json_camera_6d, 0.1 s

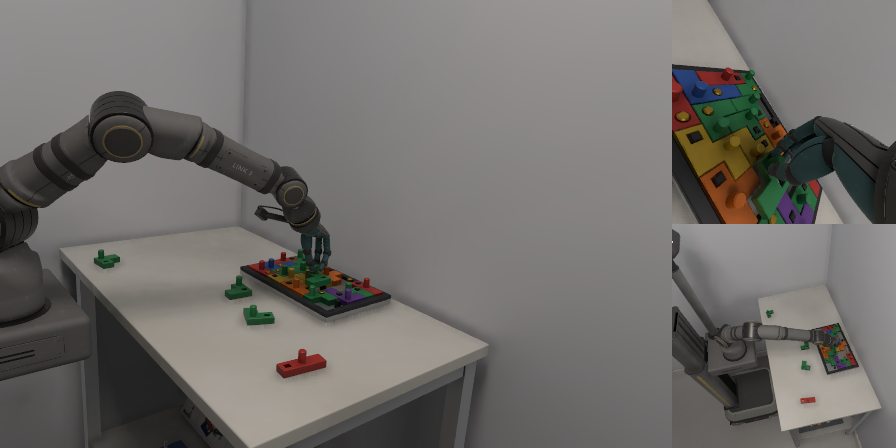R -44 91 1135, -1 97 23, 57 -18 80, 6, tips 13 29 105, 20 48 105, 5 48 105. Base. Camera 435, 7 -97 -25
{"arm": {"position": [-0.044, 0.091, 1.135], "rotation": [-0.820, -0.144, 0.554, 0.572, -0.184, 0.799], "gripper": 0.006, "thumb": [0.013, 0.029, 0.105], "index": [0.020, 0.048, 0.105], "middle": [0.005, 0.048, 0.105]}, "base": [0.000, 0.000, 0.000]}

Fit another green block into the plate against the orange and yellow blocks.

{"arm": {"position": [-0.045, 0.100, 1.137], "rotation": [-0.820, -0.143, 0.554, 0.572, -0.183, 0.800], "gripper": 0.000, "thumb": [0.013, 0.035, 0.103], "index": [0.020, 0.045, 0.104], "middle": [0.005, 0.045, 0.104]}, "base": [0.000, 0.000, 0.000]}
